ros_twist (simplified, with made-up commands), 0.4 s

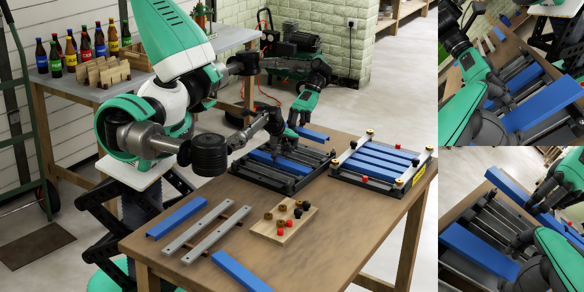R 412 186 55, -1 0 -100, 21 98 0, 40, tips 15 19 124, 24 74 125, 6 74 126, -10 40 66, -21 39 59. L 422 323 105, -1 0 -100, 21 98 0, 30, tips 15 -24 124, 24 -69 125, 7 -69 125, -10 -42 56, -22 -41 51. Base. Camera 987 -1389 940, -41 79 -45, 89 45 0

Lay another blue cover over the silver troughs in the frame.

right_twist: {linear: {x: 0.043, y: -0.187, z: 0.048}, angular: {x: 0.00, y: 0.00, z: -0.06}}
right_gripper: {position: 0.044}
right_thumb: {thumb_x: 0.000, thumb_y: 0.000, thumb_z: 0.000}
right_index: {index_x: 0.000, index_y: 0.000, index_z: 0.000}
right_middle: {middle_x: 0.000, middle_y: 0.000, middle_z: 0.000}
right_ring: {ring_x: 0.000, ring_y: 0.000, ring_z: 0.000}
right_little: {little_x: 0.000, little_y: 0.000, little_z: 0.000}
left_twist: {linear: {x: 0.001, y: -0.141, z: -0.063}, angular: {x: 0.00, y: -0.02, z: 0.00}}
left_gripper: {position: 0.015}
left_thumb: {thumb_x: 0.000, thumb_y: 0.000, thumb_z: 0.000}
left_index: {index_x: 0.000, index_y: 0.000, index_z: 0.000}
left_middle: {middle_x: 0.000, middle_y: 0.000, middle_z: 0.000}
left_ring: {ring_x: 0.000, ring_y: 0.000, ring_z: 0.000}
left_little: {little_x: 0.000, little_y: 0.000, little_z: 0.000}
cmd_vel: {linear: {x: 0.000, y: 0.000}, angular: {z: 0.000}}
